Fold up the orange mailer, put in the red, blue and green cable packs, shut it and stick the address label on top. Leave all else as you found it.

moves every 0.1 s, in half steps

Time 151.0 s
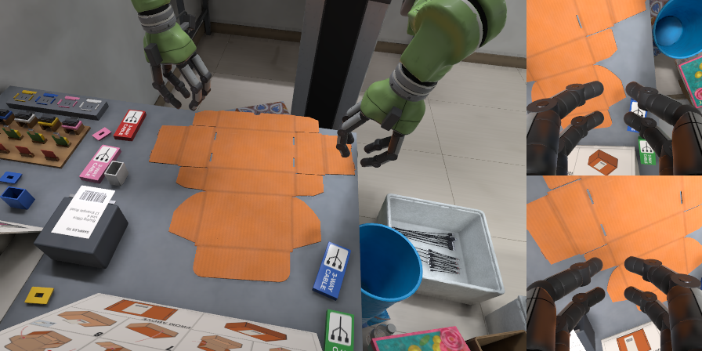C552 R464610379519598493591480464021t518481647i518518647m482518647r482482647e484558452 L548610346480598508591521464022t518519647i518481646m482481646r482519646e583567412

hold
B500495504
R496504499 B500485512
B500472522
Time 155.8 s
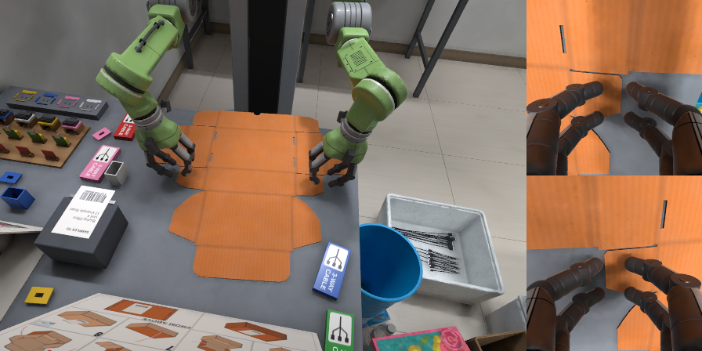C552 R453654368521598500598479496021t518481647i518519647m482519647r482481647e448590445 L542653365479598502598521496022t518519647i518481646m482481646r482519646e554598441

R503538503 L495540503
R503520503 L497520503
L499510504
hold
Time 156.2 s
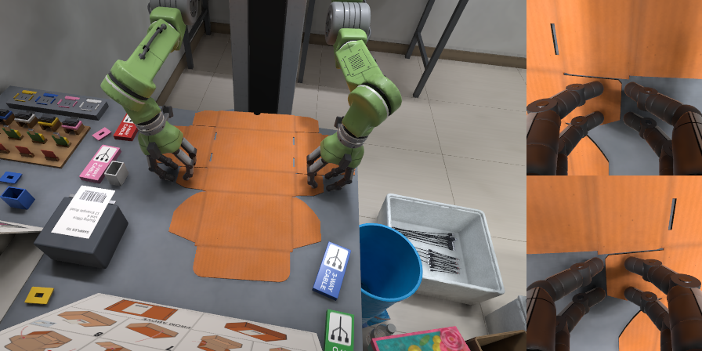C552 R453658368520598499598480496021t518482646i518519647m482519647r482482646e448592445 L542658365479598501598521496021t518518646i518481646m482481646r482519646e554599441

Rt500499501r500499500
R503508503 L495508503t500502501
R516506501 L485508505
R528506502 L472506504t500502501
R524506501t500499501 L476506505t500502501
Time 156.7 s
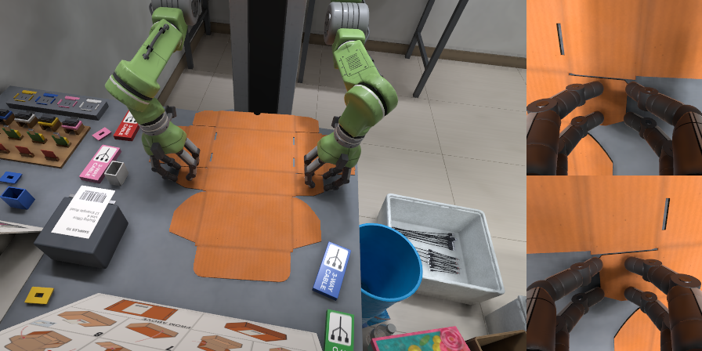C552 R455657368520598499598480496022t518481647i518519647m482519647r482480647e450592445 L539658365480598501598520496022t518519646i518481646m482481646r482520646e553599441

L485506503
Rr500504500 Lr500496500
R505510503t500501500r500506500 Lt500496499i500504499m500504499r500494498
Rr500507499 Lt500491497i500510497m500510497r500487496
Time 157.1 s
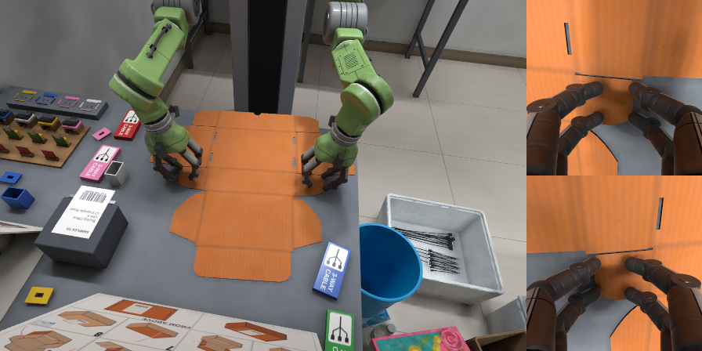C552 R456657368520598499598480496023t518479647i518519647m482519647r482477647e450592445 L538657365480598500598520496024t518522647i518481646m482481646r482524647e552599441

Rt500502499r500508499 Lt500486495i500516494m500516494r500481493
R505510503 L493508505t500489496r500483494
R507502504502498500500t500502499r500509498 L491498504502500500500t500492497i500505498m500505498r500486496
R507494504502498502500r500510498 L487488505500500498500t500495499i500496502m500496502r500491498
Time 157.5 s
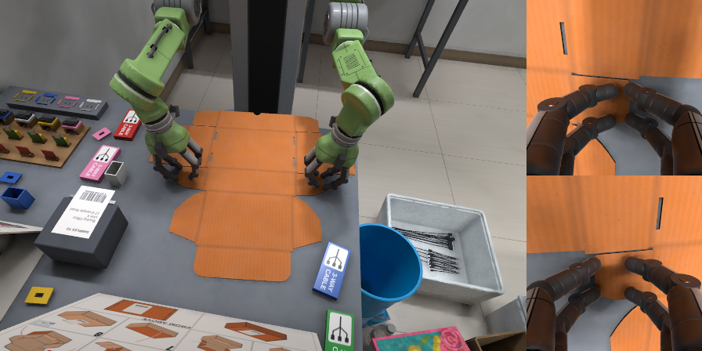C552 R456657368519598499598481496024t518479647i518519647m482519647r482476648e450592446 L539658365481598501598519496005t518516645i518496641m482496641r482519645e552599441

R510488502501500506500t500504499r500512498 L485482503500500492500t500498499i500492503m500492503r500494499
R512482503501500513500r500514497 L485484505501500488500t500499500i500492503m500492503r500496499
R516482501500498516500t500506498r500515496 L485484505500502484500t500499499i500493502m500494502r500497499
R516486501500498516500t500504499 L487486503500502482500t500499500i500495502m500495502r500497499
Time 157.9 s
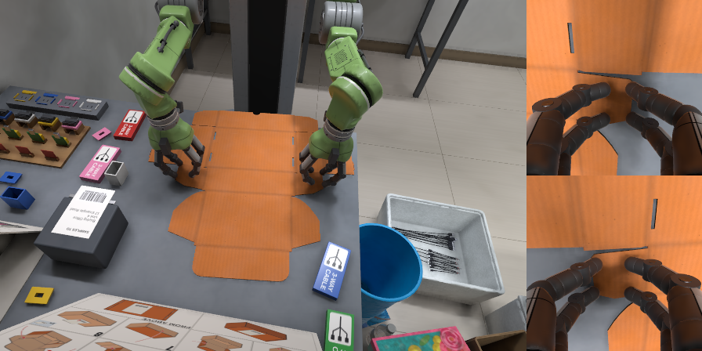C552 R457654368510600500599490496021t518482646i518519647m482519647r482475649e453591446 L537654365490600500599510496015t518519646i518487644m482488644r482522646e549599441

R516486501500500516500t500499500r500517495 L485486503500500482500i500496501r500497499
R516486500500500518500r500518494 L483484502500500484500t500496499i500501500m500501500r500494498
R518486500500500516500r500518494 L481484504500500484500t500494498i500503499m500503499r500491498
R520484500501498515500r500518493 L481486504499500485500i500504499
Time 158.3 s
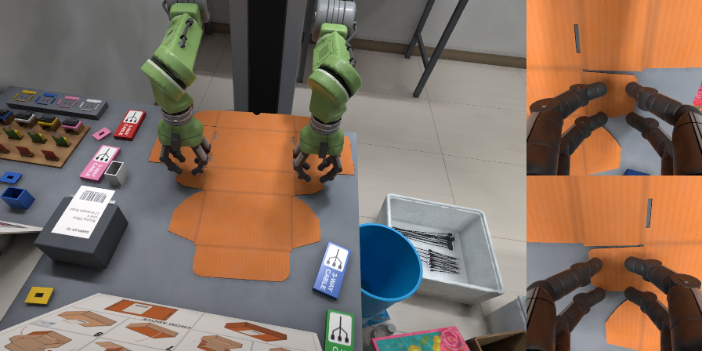C552 R459651368498600500600502496021t518481646i518519647m482519647r482482647e458590445 L535651365501600500600499496018t518519646i518485645m482486645r482521646e544597441

R518484502501500515500r500498500 L485486503499500485500t500502501i500495501m500495501r500500501
R516486501501500515500r500490503 L485486503499500485500i500494502
R510492502r500489504 L489492502
Lm500497501
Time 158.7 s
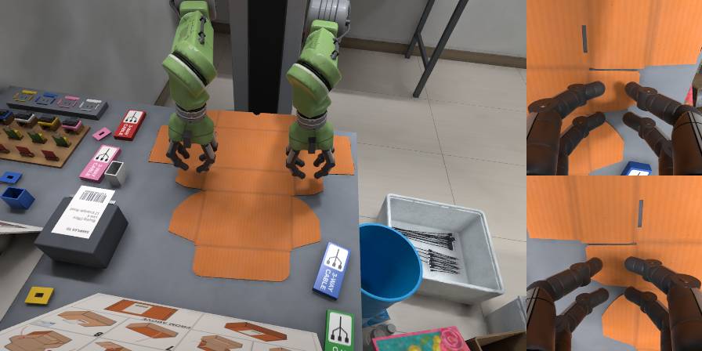C552 R463648368488599500599512496021t518481646i518519647m482519647r482484645e462588444 L532648365512599499599488496020t518518647i518482646m482482646r482518646e540596441

hold
hold
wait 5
R502500502 L502500502
R501498504 L503498505
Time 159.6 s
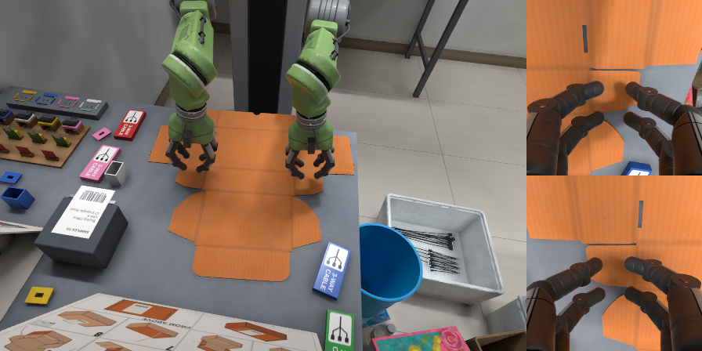C552 R463648368488599501599512496021t518481646i518519647m482519647r482482646e461588444 L532648365512599499599488496021t518519647i518481647m482481647r482518646e540596441

hold
hold
hold
R481502504499500487500 L518502500501500513500
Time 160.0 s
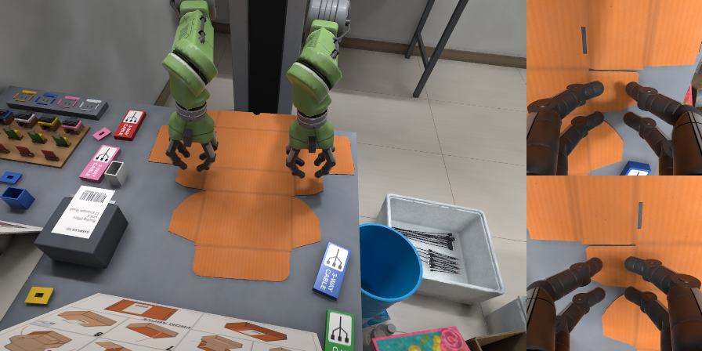C552 R463647368488599501599512496021t518481646i518519647m482519647r482482646e461588445 L532647366512599499599488496021t518519647i518481647m482481647r482518646e541596441

R462502504497500475500 L537502500501500525500
R454506504499500469500 L543506501501500531500
R456514503499500469500 L538514502501500531500
R466534505501500469500 L531532501501500531500
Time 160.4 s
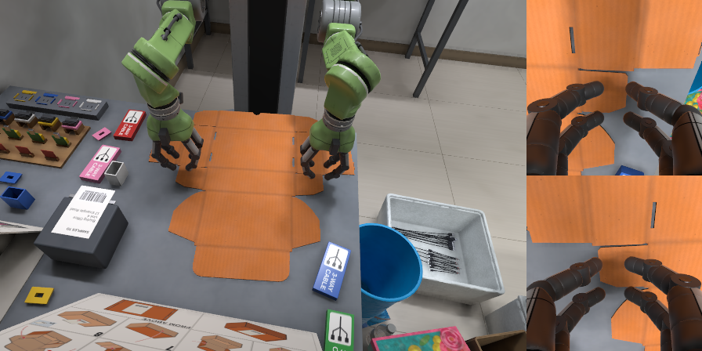C552 R455649369508600499600492496022t518481646i518519647m482519647r482482646e453590446 L539649365492600500600508496021t518519647i518481647m482481647r482518646e549598441

R479548504500500473500 L520550500500500529500
R491546502498500483500 L510548500500500518500
R502536502 L502534502
R503520503 L498518502
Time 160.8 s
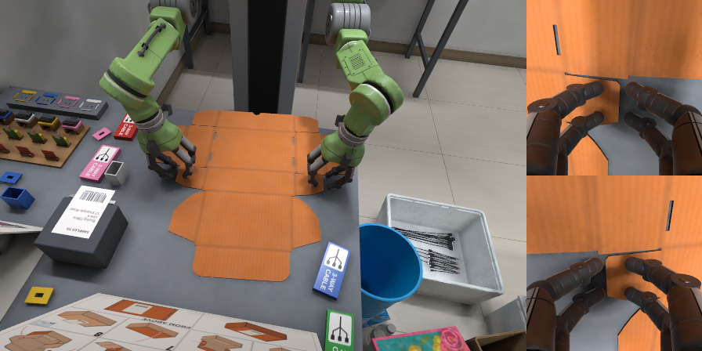C552 R453657369521598499598479496022t518481646i518519647m482519647r482482646e448592446 L542657365479598501598521496021t518519647i518481647m482481647r482518646e554599442

hold
Lt500501500
Rt500499501
R504504501 L495506503
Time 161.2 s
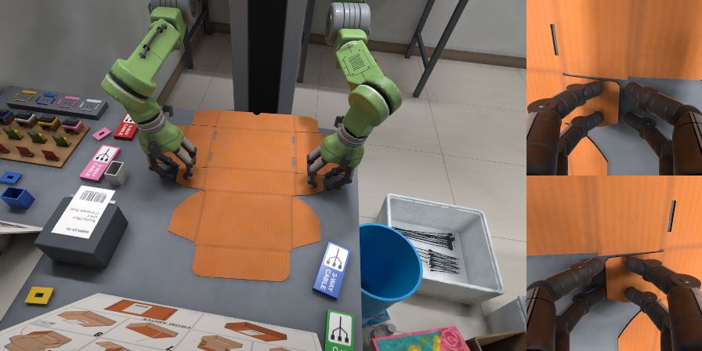C552 R453658369521598499598479496021t518482646i518519647m482519647r482482646e448592446 L541658365479598501598521496021t519518646i518481647m482481647r482518646e554599442

R516502501 L485504505
R527502500 L472502504t500501501
R522502501 L477502503
R514504501 L485504503
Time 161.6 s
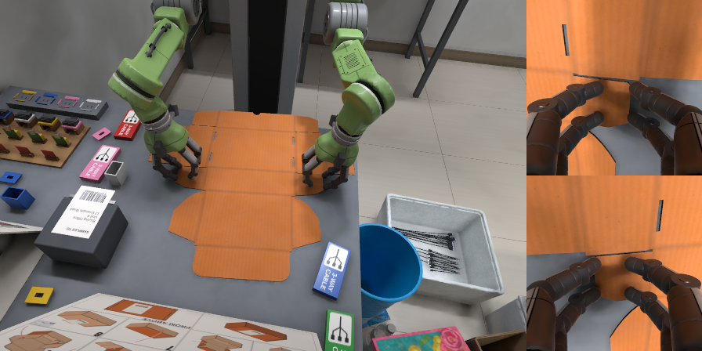C552 R456657369520598498598480496024t518479647i518519647m482519647r482476647e450592446 L538657365480598501598520496026t519523648i518481647m482481647r482523647e552599442

hold
Rr500507499 Lt500495499r500494499
Rt500503499r500508498 Lt500494499r500493499
Rr500509498 Lt500493499r500492498
R505506503t500504499r500510498 Lr500491498
R507498504502500500500r500511498 L491498504500500500500t499492498
R507490504502500502500t500505499r500512498 L489490504501500496500t499492498r500490498
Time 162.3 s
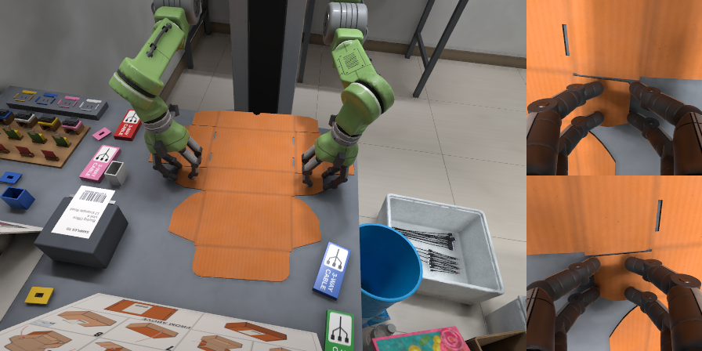C552 R456657369519598499598481496024t518478647i518519647m482519647r482476648e450592446 L538657365480598501598520496025t519523648i518481647m482481647r482523648e552599442

R510486502500500508500r500513497 L489484504500502492500t499491497r500490497
R512484501501500515500t500506498r500514496 L487482503499502485500t500491497r500490497
R516484501500500516500t500506498r500515496 L485486505500500484500t500491497r500490497
R518484502500498516500t500506498r500515495 L483488504500500482500
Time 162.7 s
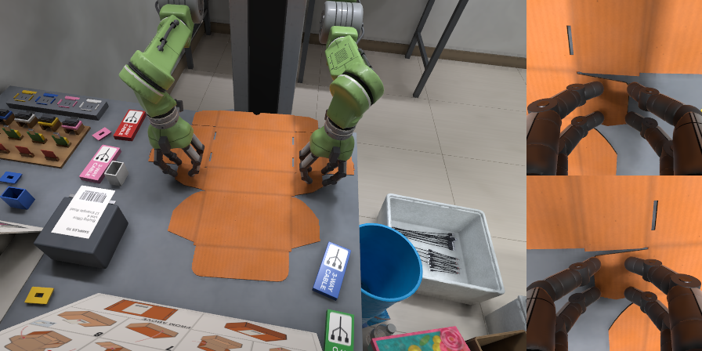C552 R457653369509600499599491495023t518479647i518519647m482519647r482476648e453591446 L538653365490600500599510496023t518520647i518481647m482481647r482520647e549599442

R518486502502498517500r500516495 L481488504500500482500t500492498r500491497
R520486500502500517500t500506498r500517495 L479486504500500482500
R522488501500500516500t500506498 L477486503500500484500
R522488501499500514500r500517494 L477488503499500485500t501493498r500492498
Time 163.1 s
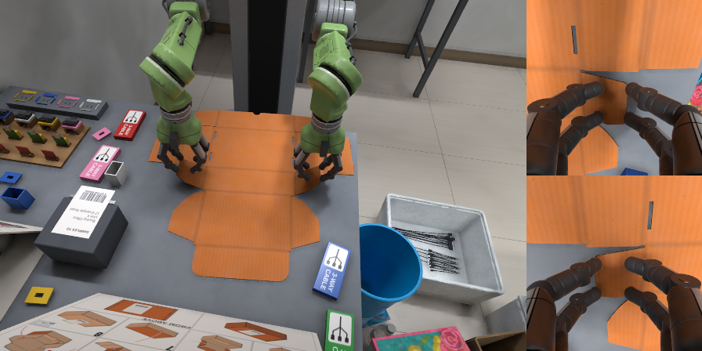C552 R459650369496600500600504495022t518481647i518519647m482519647r482478648e457589446 L535650365504600499600496496021t518518646i518481647m482481647r482518646e544597441

R524488501501498513500r500517494 L476490505501500488500
R524492501502498511500r500518494 L479492504501500488500
R520498500501500506500 L485498505
Lr500495499
